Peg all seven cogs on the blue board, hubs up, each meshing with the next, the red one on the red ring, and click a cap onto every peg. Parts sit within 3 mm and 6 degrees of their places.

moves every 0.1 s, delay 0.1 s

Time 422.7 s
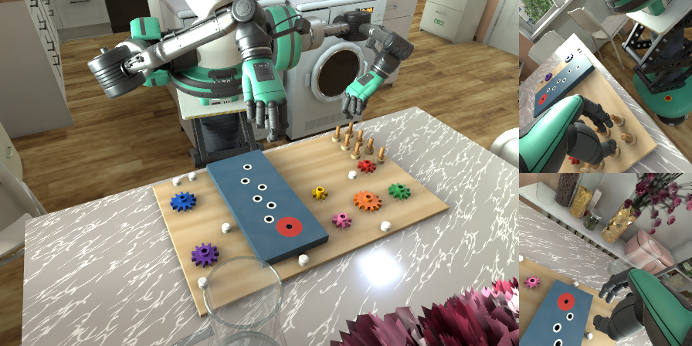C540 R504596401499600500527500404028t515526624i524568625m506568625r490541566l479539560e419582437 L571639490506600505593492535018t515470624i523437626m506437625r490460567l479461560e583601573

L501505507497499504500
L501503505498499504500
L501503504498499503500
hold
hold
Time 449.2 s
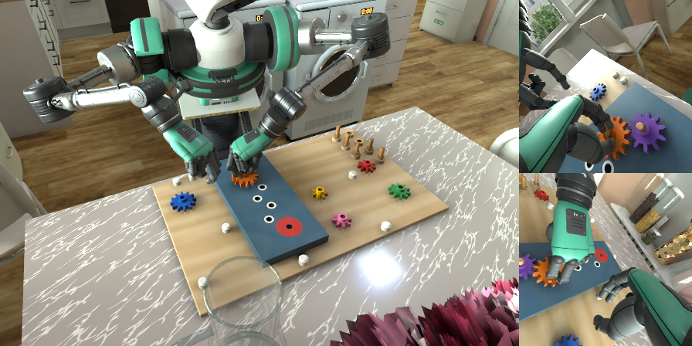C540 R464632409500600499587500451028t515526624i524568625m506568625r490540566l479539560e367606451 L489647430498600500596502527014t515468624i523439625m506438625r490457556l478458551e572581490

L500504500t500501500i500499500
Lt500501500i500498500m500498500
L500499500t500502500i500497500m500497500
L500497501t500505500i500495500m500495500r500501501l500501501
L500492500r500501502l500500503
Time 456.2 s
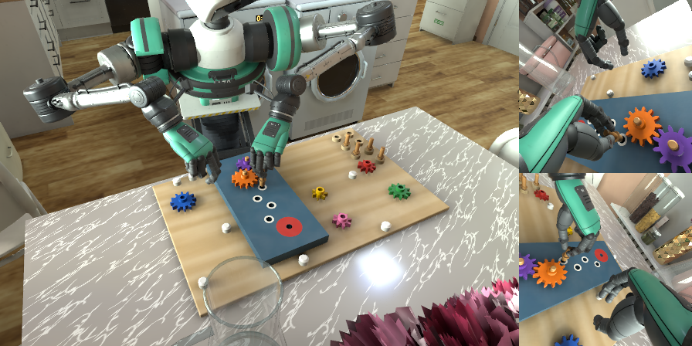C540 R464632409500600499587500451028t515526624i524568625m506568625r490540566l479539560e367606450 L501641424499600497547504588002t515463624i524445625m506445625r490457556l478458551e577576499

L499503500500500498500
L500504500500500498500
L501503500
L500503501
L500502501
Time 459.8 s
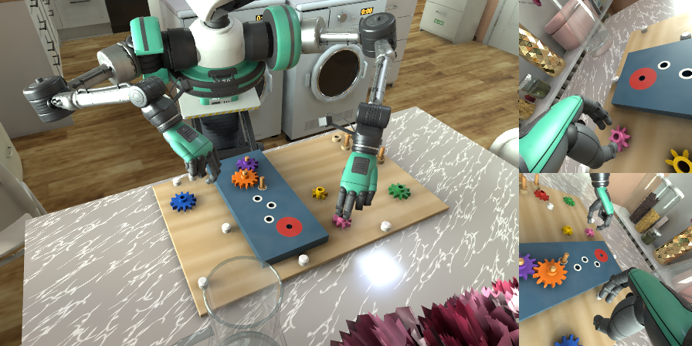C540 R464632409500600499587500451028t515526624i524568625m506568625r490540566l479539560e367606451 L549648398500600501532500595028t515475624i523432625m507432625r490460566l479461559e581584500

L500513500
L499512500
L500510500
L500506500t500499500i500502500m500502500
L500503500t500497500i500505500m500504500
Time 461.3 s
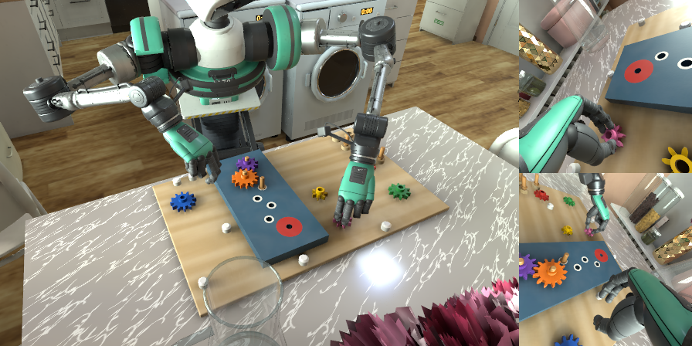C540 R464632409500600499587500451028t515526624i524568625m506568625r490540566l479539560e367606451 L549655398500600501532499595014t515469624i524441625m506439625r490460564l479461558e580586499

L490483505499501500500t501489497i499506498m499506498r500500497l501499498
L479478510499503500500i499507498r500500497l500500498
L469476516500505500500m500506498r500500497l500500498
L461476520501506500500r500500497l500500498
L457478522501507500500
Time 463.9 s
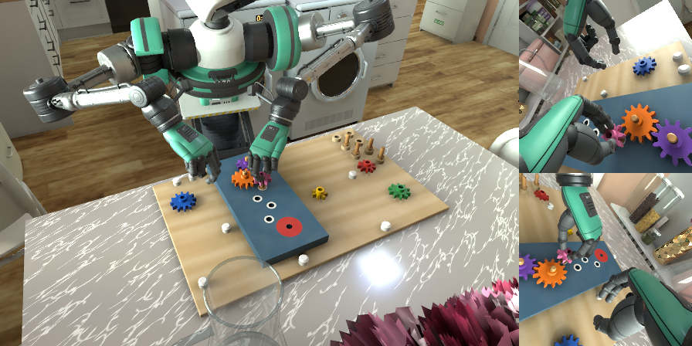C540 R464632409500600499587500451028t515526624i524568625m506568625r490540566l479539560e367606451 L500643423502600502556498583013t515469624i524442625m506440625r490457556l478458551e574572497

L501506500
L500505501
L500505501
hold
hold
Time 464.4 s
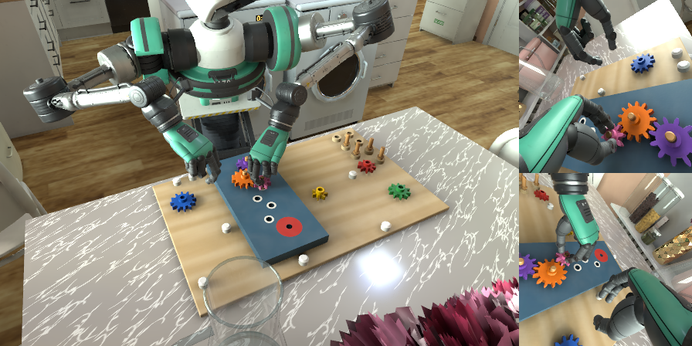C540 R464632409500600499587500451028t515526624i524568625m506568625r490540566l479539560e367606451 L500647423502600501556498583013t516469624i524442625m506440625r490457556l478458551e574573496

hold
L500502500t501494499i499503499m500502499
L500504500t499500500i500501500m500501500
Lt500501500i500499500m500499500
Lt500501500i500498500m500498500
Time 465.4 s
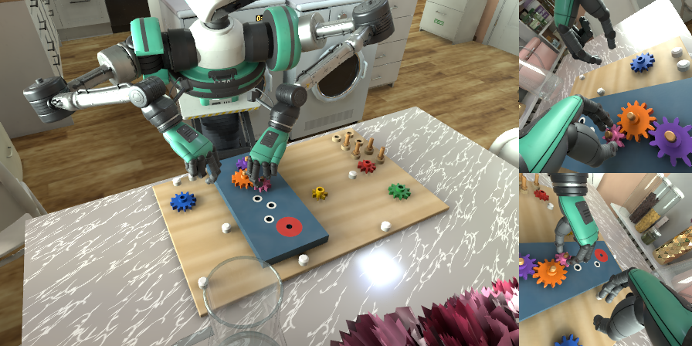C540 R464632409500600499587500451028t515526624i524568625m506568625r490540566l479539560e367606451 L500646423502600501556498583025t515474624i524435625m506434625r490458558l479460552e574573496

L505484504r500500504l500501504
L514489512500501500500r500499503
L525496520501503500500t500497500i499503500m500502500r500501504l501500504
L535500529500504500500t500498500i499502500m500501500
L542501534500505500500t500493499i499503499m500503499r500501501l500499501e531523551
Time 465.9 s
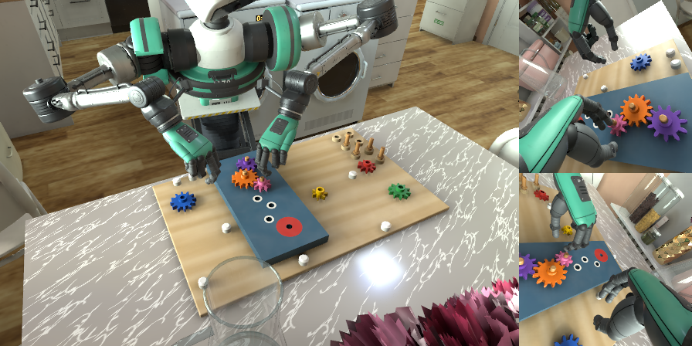C540 R464632409500600499587500451028t515526624i524568625m506568625r490540566l479539560e367606451 L508641429502600502558498581025t516473624i524434626m506433625r490459565l479461559e579573503

L545501536500505500500t499497500i500502500m500503500r500500501l500499500
L546502536500505500500t500497500i500502500m500502500r500500499
L545502537500505500500t500501501r500500501
L545502537501505500500t500498500m500501500r500501500
L545501537501505500500t500501500r500500501l500501500
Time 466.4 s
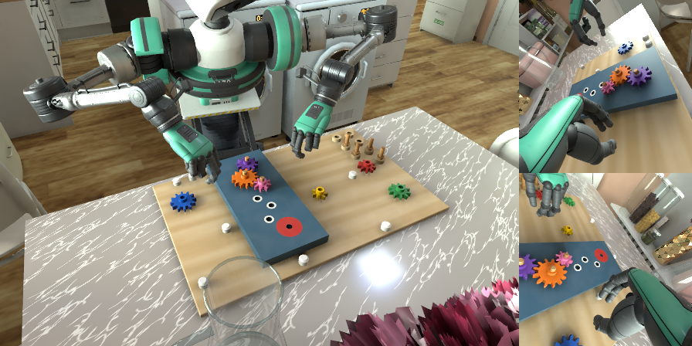C540 R464632409500600499587500451028t515526624i524568625m506568625r490540566l479539560e367606451 L531642448501600500565500576019t515470624i523436625m506435625r490460566l479460559e591587533

L545501536501505500500
L545502537501506500500
L546501536501506499500e486534542
L545501535501505499500e484527536
L541501533501504499500r500500499e484522529
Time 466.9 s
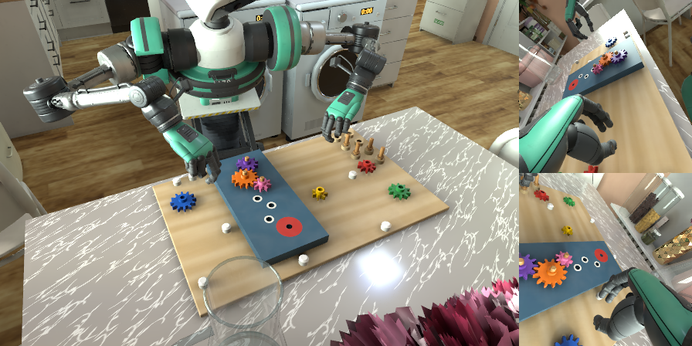C540 R464632409500600499587500451028t515526624i524568625m506568625r490540566l479539560e367606451 L554643467500600499572500569019t515471624i523437625m506436625r490460567l478461559e588608561

L531500525501503500500e488516519
L521500516502502500500e494508509
L511500507
L504501503501501499500
hold
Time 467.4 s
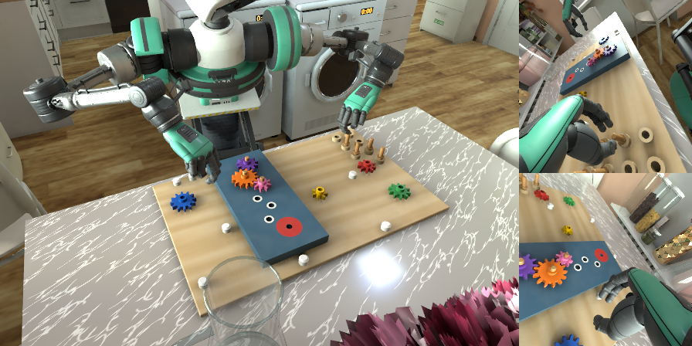C540 R464633409500600499587500451028t515526624i524568625m506568625r490540566l479539560e367606451 L566643476500600500575500566019t515471624i523437625m506436625r490460566l478461559e583616570

L500499500
hold
Le499508498
Le498516494
Le497521492
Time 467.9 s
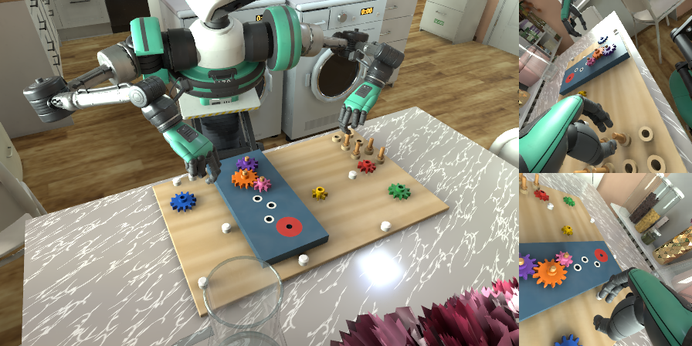C540 R464632409500600499587500451028t515526624i524568625m506568625r490540566l479539560e367606451 L566643476500600500575499566019t515471624i523437625m506436625r490460566l478461559e583617570

Le496524492
Le495524490
Le493527488
Le492528486
Le491529484
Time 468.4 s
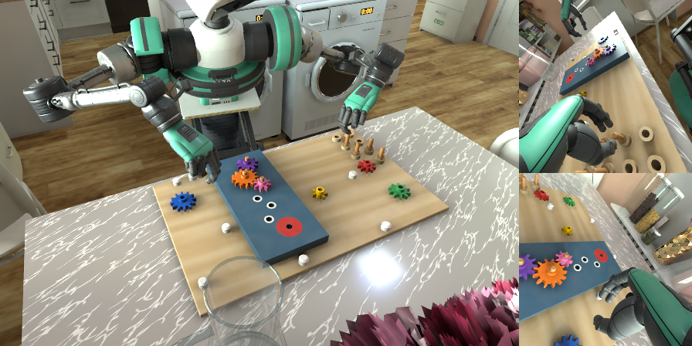C540 R464632409500600499587500451028t515526624i524568625m506568625r490540566l479539560e367606451 L566643476500600500575500566019t515471624i523437625m506436625r490460566l478461559e580629565

Le490529482
Le488529480
Le489525480
hold
hold
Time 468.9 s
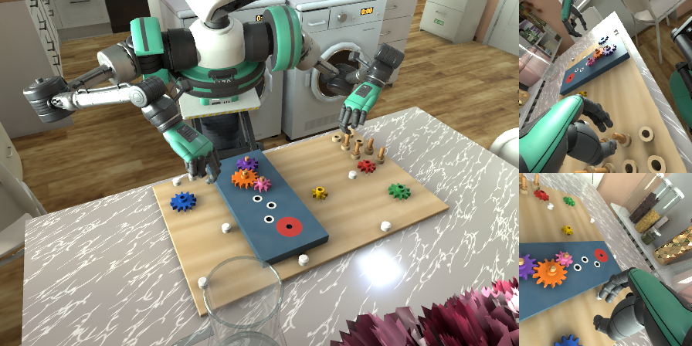C540 R464632409500600499587500451028t515526624i524568625m506568625r490540566l479539560e367606451 L566643476500600500575500566019t515471624i523437625m506436625r490460566l478461559e574644555

hold
L500505501
L500510500e497500508
L500513500e498498511
L500512501e498497510
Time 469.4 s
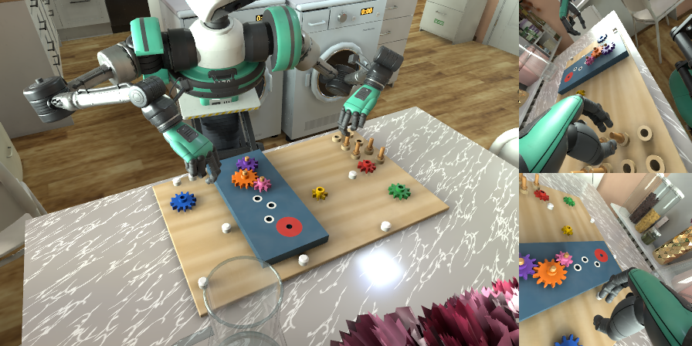C540 R464632409500600499587500451028t515526624i524568625m506568625r490540566l479539560e367606451 L566646476500600500576499566019t515471624i523437625m506436625r490460566l478461559e573645556

L500509501e498500507
L500505500t500497500i500502500m500502500
L500504500t500495500i500504500m500504500
L500503500i500504500m500504500
Lt500496500i500505500m500504500
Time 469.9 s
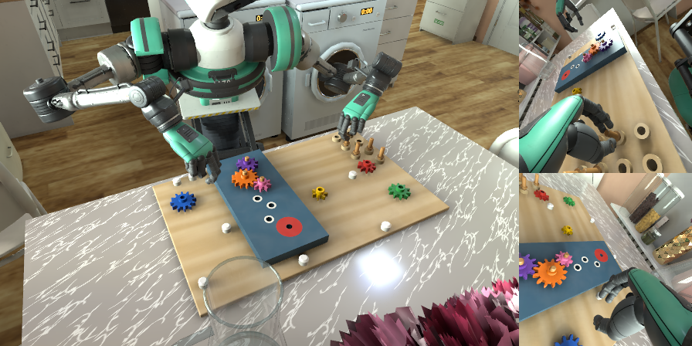C540 R464632409500600499587500451028t515526624i524568625m506568625r490540566l479539560e367606451 L566650476500600500576499566013t515467624i523439625m506439625r490460566l478461559e573645559

Lt500496500i500505500m500504500
Lt500496500i500505500m500504500
Lt499500500i500505500m500505500
Lt500496498i500502499m500501499
L500499500t501490497i499502498m500502498r500500498l501499498
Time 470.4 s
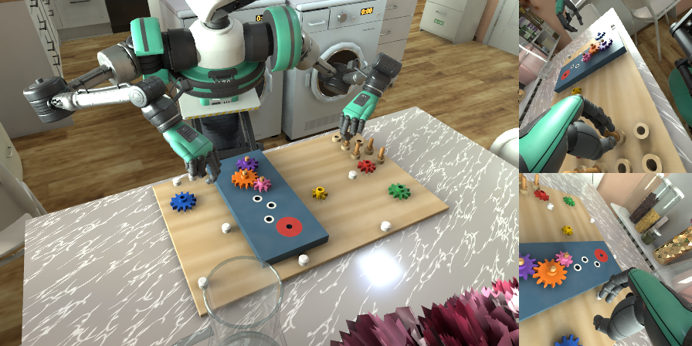C540 R464632409500600499587500451028t515526624i524568625m506568625r490540566l479539560e367606451 L566650476500600500576499566006t515466625i524445626m507444626r490460566l478461559e572645559

L500494500t502485495i499503498m499503498r500500497e503495501
L499487500i499505498m499505498r500500497l501499497e508488501
L498477499t501489496i499506498m499506497r500500497e515481500
L496468496i498507498r500500497l500500498e519478494
L488464488500499501500t501491497r500500497l500500498
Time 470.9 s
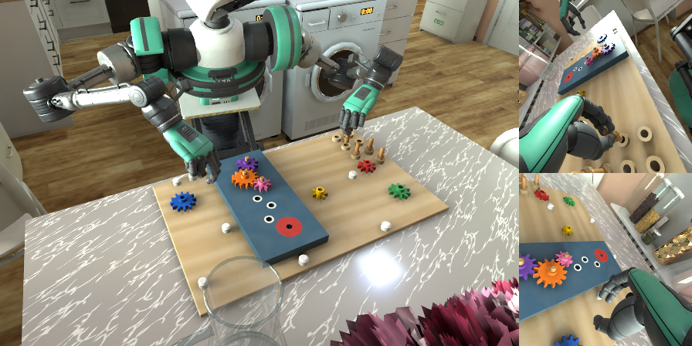C540 R464632409500600499587500451028t515526624i524568625m506568625r490540566l479539560e367606451 L565643476501600500576499566002t516461623i524444625m505443625r490460562l479460556e576640559

L478465480
L468474471499499501500r500499497l500499498
L463484466e521458479
L467494470499499501500r500499498l500499498e516460483
L475498477e511465488
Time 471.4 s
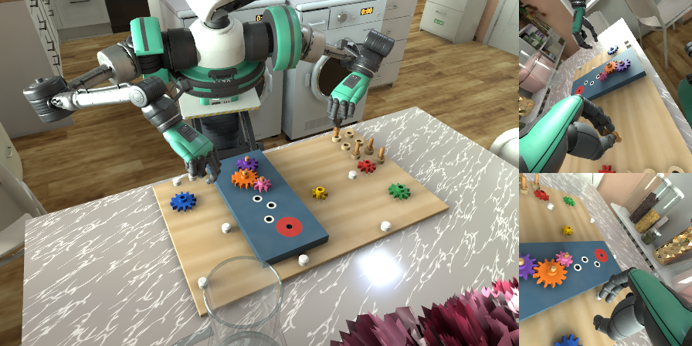C540 R464632409500600499587500451028t515526624i524568625m506568625r490540566l479539560e367606451 L551630463500600501575499567002t515461624i523445625m505443625r490459558l479459553e588622550

L479500481499498501500t500490497r499499498l500499498e507478487
L480500481e502503477
L472500473498499502500e495531456
L463500465498499502500
L457500461
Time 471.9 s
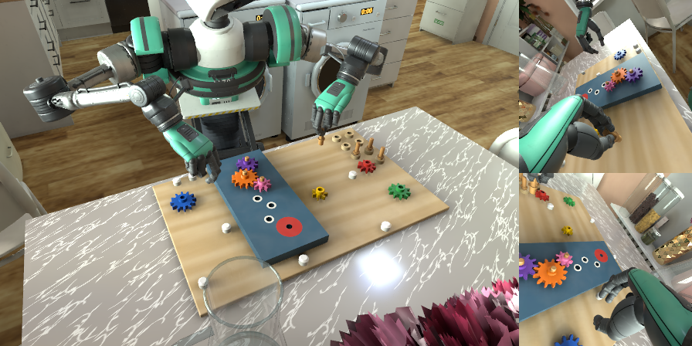C540 R464632409500600499587500451028t515526624i524568625m506568625r490540566l479539560e367606451 L539630451499600500573501568002t515462624i523445625m505443625r490458556l478458551e590617537

L457499461499498500500
L457499462
L457499462498498500500
L458500462
L458501462498498501500
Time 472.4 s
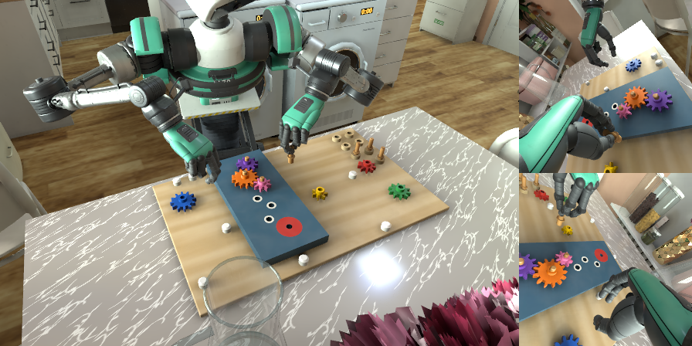C540 R464632409500600499587500451028t515526624i524568625m506568625r490540566l479539560e367606451 L517629431499600499571501570002t515462624i523445625m505443625r490458556l478458551e580627506

L460505463
L463511466
L472520475499499501500
L481526484
L492525492
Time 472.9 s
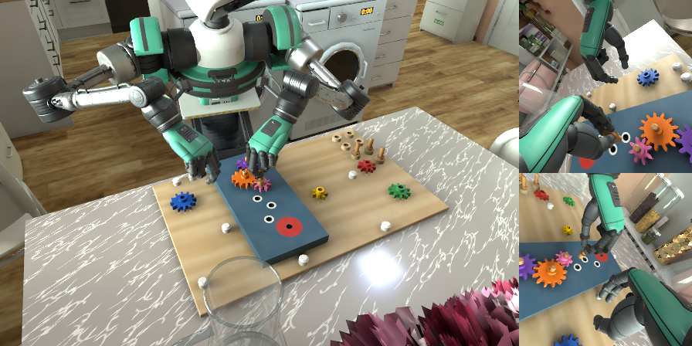C540 R464632409500600499587500451028t515526624i524568625m506568625r490540566l479539560e367606451 L498635415498600499570502572002t515462624i523445625m505443625r490458556l478458551e565628488

L497517498
L500509500
L500502500499500500500
hold
hold
L501502501501500501500
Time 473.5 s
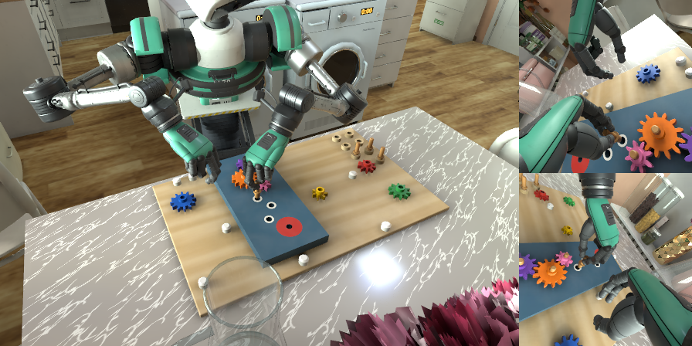C540 R464632409500600499587500451028t515526624i524568625m506568625r490540566l479539560e367606451 L497641413498600498569503572002t515462624i523445625m505443625r490458556l478458551e564632489

L501504502
L501504501501500501500
L500503500
L500502500
L500502501
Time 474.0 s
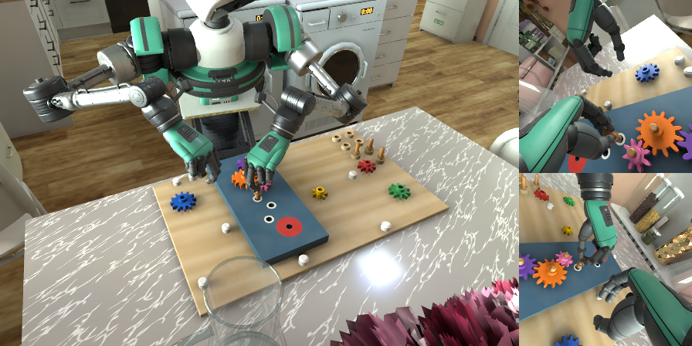C540 R464632409500600499587500451028t515526624i524568625m506568625r490540566l479539560e367606451 L497643413496600499569503572002t515462624i523445625m505443625r490458556l478458551e564632490

L500502501
L500503500
L500503500
L500503500
hold
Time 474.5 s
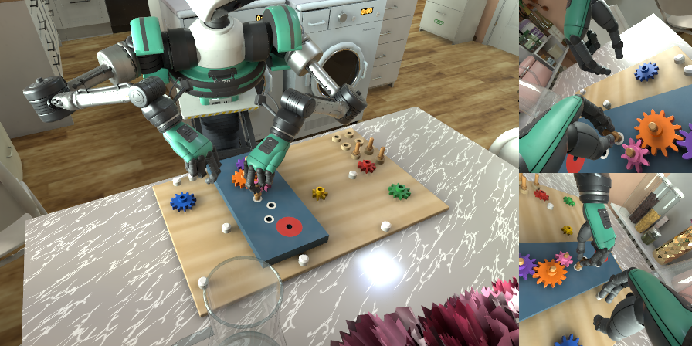C540 R464632409500600499587500451028t515526624i524568625m506568625r490540566l479539560e367606451 L497644413496600499569503572002t515462624i523445625m505443625r490458556l478458551e564633490

hold
hold
L500505501
L500509501t500493498i499505498m500504499r500499500
L500508500t500498499i500502499m500501499
L500504500t500501500i500499500m500499500r500501500
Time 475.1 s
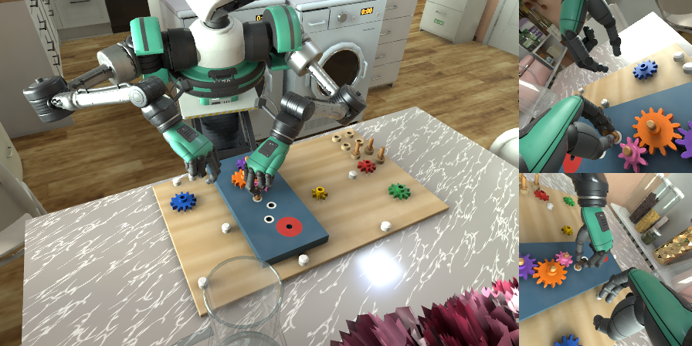C540 R464632409500600499587500451028t515526624i524568625m506568625r490540566l479539560e367606451 L497647414496600499569503572003t515462624i523445625m505443625r490458556l478458551e564634491

Lt500501500i500498500m500499500r500501500
L500499500t500501500i500498500m500498500
L500494500t500502500i500497500m500497500
L500488500t500506500i500493500m500494500r500500501l500501501
L501483500500499500500r500501504
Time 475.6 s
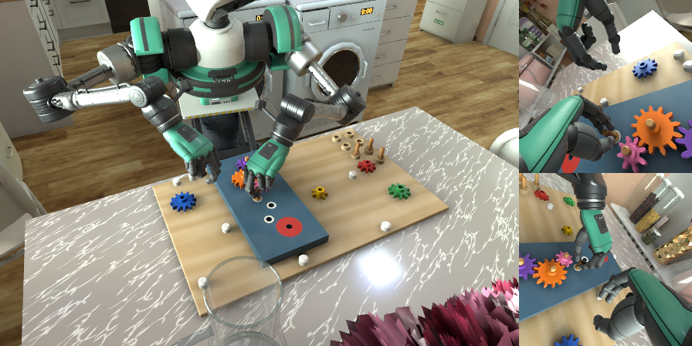C540 R464632409500600499587500451028t515526624i524568625m506568625r490540566l479539560e367606451 L497647413496600499569503572008t514464624i524442625m505440625r490459556l478458551e564634491

L505482501500498500500t501504500m501498500r500499505l500501504
L517489503500496499500r500501506l501501503
L531497504501493499500t500503500i500497500m501498500l501501506
L545502506501490500500t500505500i500496500m500496500r500502503
L553504507501488500500r500500502l500501504
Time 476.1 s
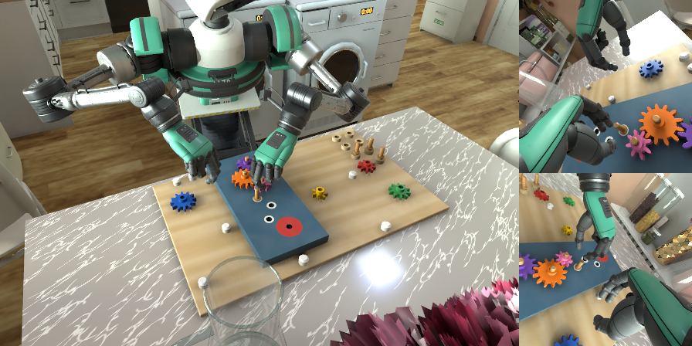C540 R464632409500600499587500451028t515526624i524568625m506568625r490540566l479539560e367606451 L504641414497600499565503576019t515470624i524435625m506436625r490460563l479460556e567632492

L557505507500486499500i500498500r500500502e526495532
L557505507501486499500e524493532
L557506508501487499500
L556507508501487499500
L556507507501486499500
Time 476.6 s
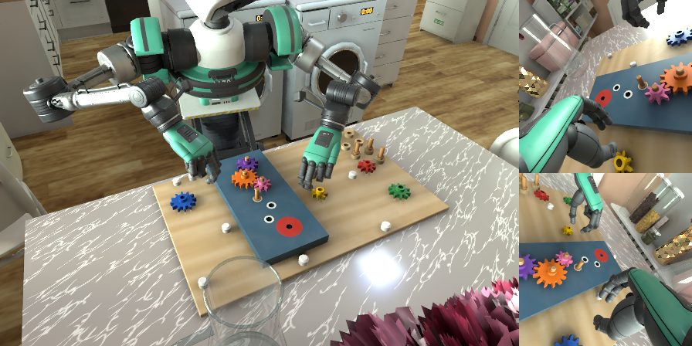C540 R464632409500600499587500451028t515526624i524568625m506568625r490540566l479539560e367606451 L533644418498600499545502589027t515474624i524432625m506432625r490460565l478461560e580630509

L557506507501486499500
L557505507500487499500
L557504507500487499500
L556503507501486499500
L556503507501486499500
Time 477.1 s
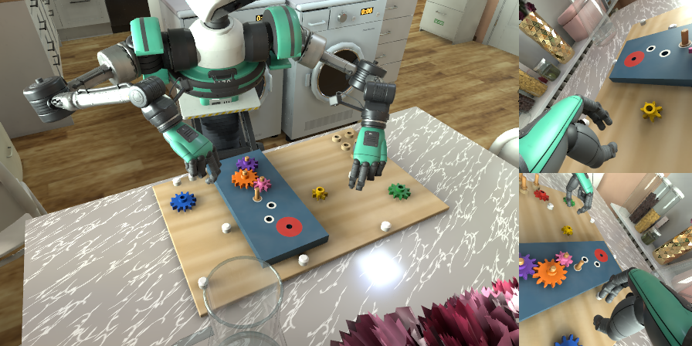C540 R464632409500600499587500451028t515526624i524568625m506568625r490540566l479539560e367606451 L563647421498600499522501598027t515474624i524432625m506432625r490460566l478461560e586625524

L554503507500487499500
L550502507500488499500
L538501506501491499500
L525500503500494499500
L512500501
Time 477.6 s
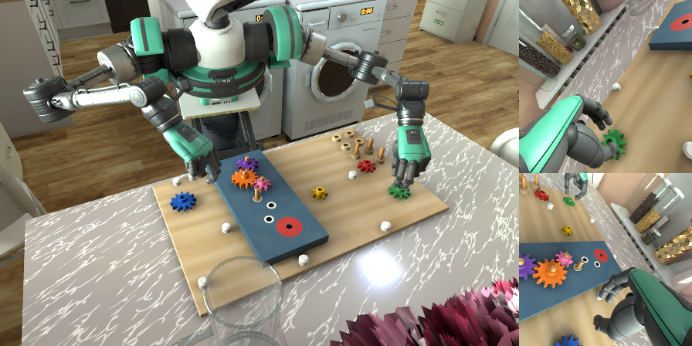C540 R464632409500600499587500451028t515526624i524568625m506568625r490540566l479539560e367606451 L589648425499600500500500600027t515474624i524432625m506432625r490460566l478461560e589621530

hold
hold
hold
hold
L499505500e501498501
L499510500
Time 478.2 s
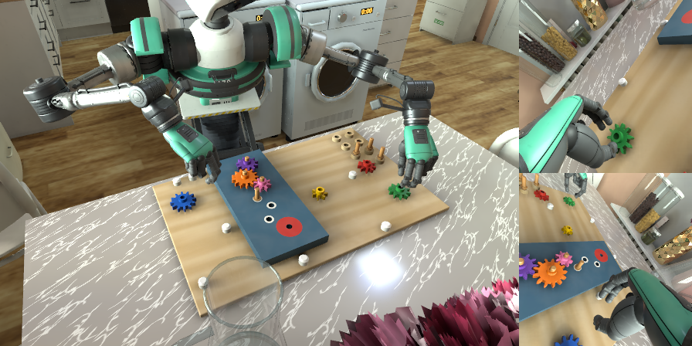C540 R464632409500600499587500451028t515526624i524568625m506568625r490540566l479539560e367606451 L592648425499600500498500600027t515474624i524432625m506432625r490460566l478461560e589621531

L500512500
L500512500
L500510501
L500506501t500498500i500503500m500502500
L500503500t500496500i500505500m500504500
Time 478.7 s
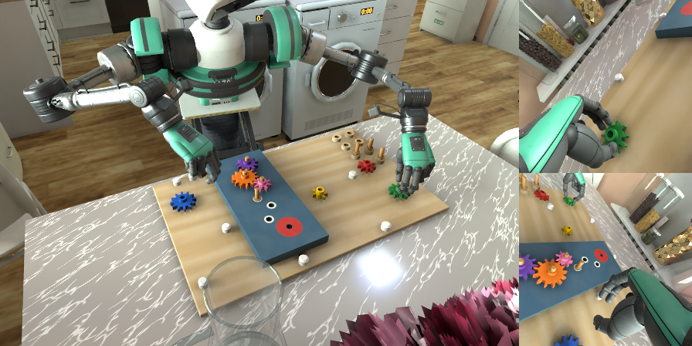C540 R464632409500600499587500451028t515526624i524568625m506568625r490540566l479539560e367606451 L592654425499600500498500600027t515474624i524432625m506432625r490460566l478461560e589621532

L500502500t500496500i500505500
Lt500496500i500505500m500504500
Lt500497500i500505500m500504500
Lt500497500i500505500m500504500
Lt500502500i500500499m500504500
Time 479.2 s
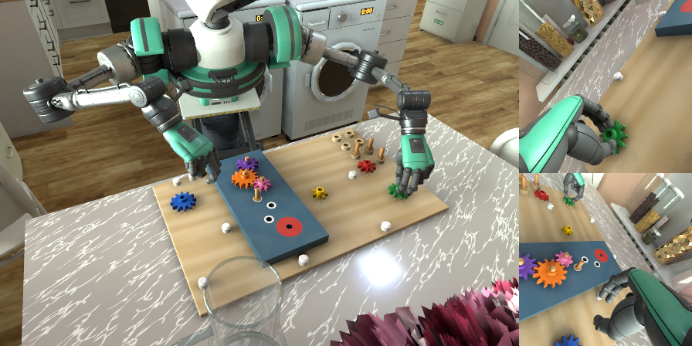C540 R464632409500600499587500451028t515526624i524568625m506568625r490540566l479539560e367606451 L592655425499600500498500600017t515470624i524438626m506438625r490460566l478461560e589621532

Lt500497499i500502499m500500499
Lt501491498i499504499m500502499r500499499l501499498
L499495500t501489497m500502499r500500497
L498488500t501491498m500503499r500500497l501499497
L494477499500501500500i499506498m500504498r500500497
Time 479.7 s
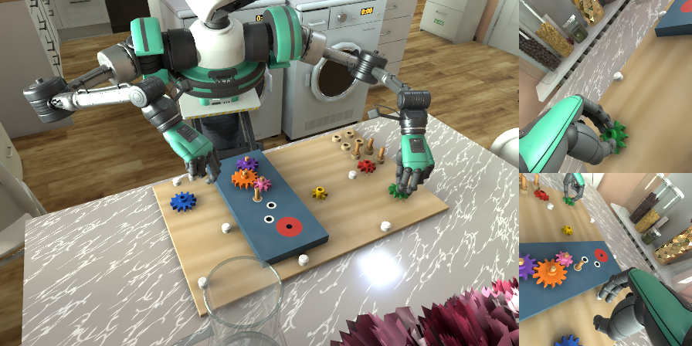C540 R464632409500600499587500451028t515526624i524568625m506568625r490540566l479539560e367606451 L592655425499600500498500600014t515468624i524440626m506439625r490460564l479460558e589621532

L486468498500502500500r500500497l500500498
L472466496500504500500r500500497l500500498
L459470495500507500500
L451481494501508500500t501491498r500499497l500499498
L447490493501508500500t501489497m500504499l500499498
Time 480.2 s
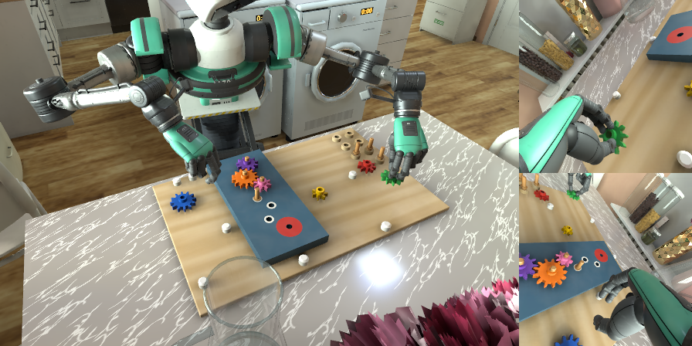C540 R464632409500600499587500451028t515526624i524568625m506568625r490540566l479539560e367606451 L581640424500600500504500600014t515469624i524440625m506439624r490460560l479460555e589620527

L445496493500509500500t501488496i499506498m500505498r500499498l500499498
L445498493500509500500i499507498r500499498l500499498
L446500494500509501500
L446500493500509501500r499499499e489506476
L446500493500509501500
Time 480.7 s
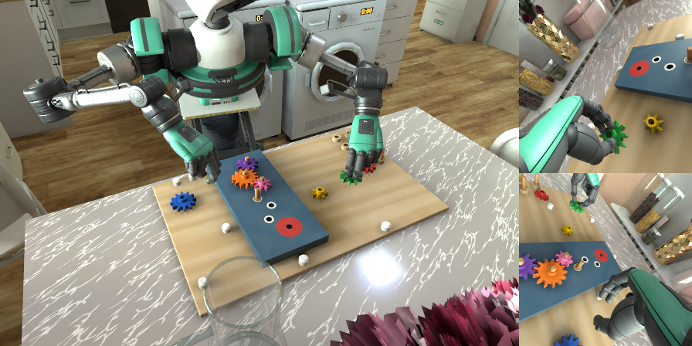C540 R464632409500600499587500451028t515526624i524568625m506568625r490540566l479539560e367606450 L553638420500600501519499598013t515468624i524440625m506439625r490459556l478458551e585625516

L445499493499508500500
L445500494500508500500
L446499494500509500500
L446499493500509501500
L446500494500508501500
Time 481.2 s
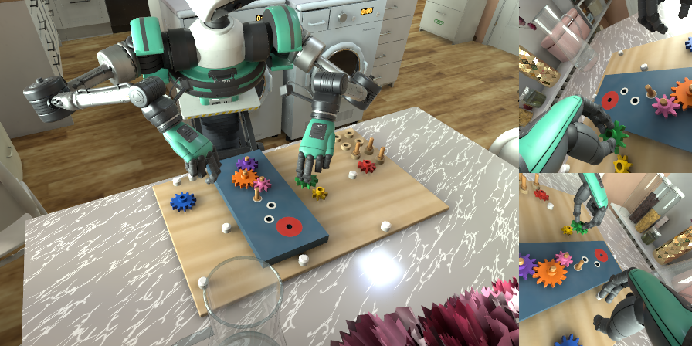C540 R464632409500600499587500451028t515526624i524568625m506568625r490540566l479539560e367606451 L525638417501600501534499594013t515468624i524441625m506439625r490458556l478458551e576628501

L448500494499508500500
L453499494499508500500
L465500496500506500500
L477501498500503500500
L489500499
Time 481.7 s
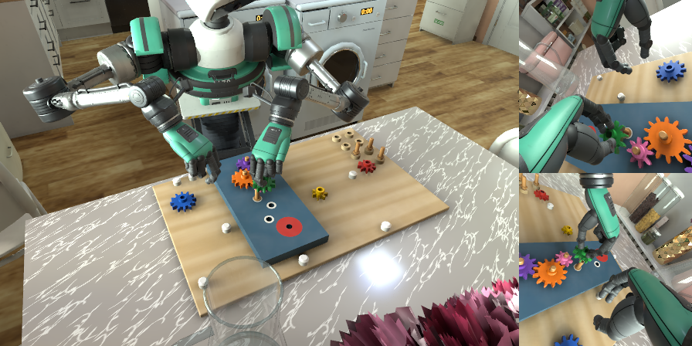C540 R464632409500600499587500451028t515526624i524568625m506568625r490540566l479539560e367606451 L500638413501600501547499588013t515468624i524441625m506439625r490458556l478458551e564630488

hold
hold
hold
L501501500501502502500
L501503499502502503500
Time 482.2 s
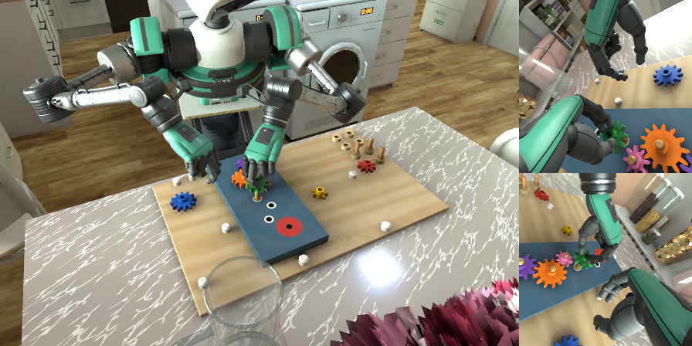C540 R464632409500600499587500451028t515526624i524568625m506568625r490540566l479539560e367606451 L497638413501600501548499588013t515468624i524441625m506439625r490458556l478458551e562630486

L500505499
L499506500501501501500
L499507501
L500509501
L500509500
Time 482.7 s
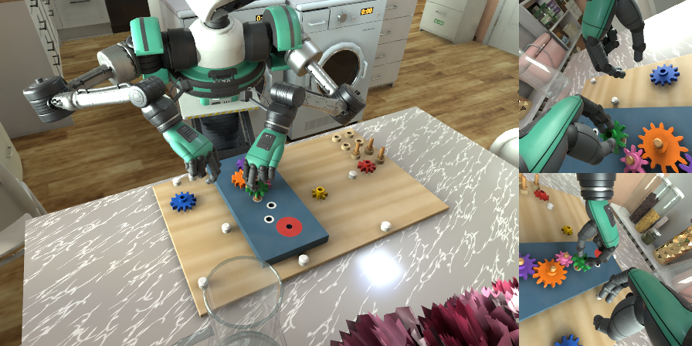C540 R464632409500600499587500451028t515526624i524568625m506568625r490540566l479539560e367606451 L497642413498600503550499587013t515468624i524441625m506439625r490458556l478458551e562631487

L500508500
L500507500
L500506501
L500505500
L501504500
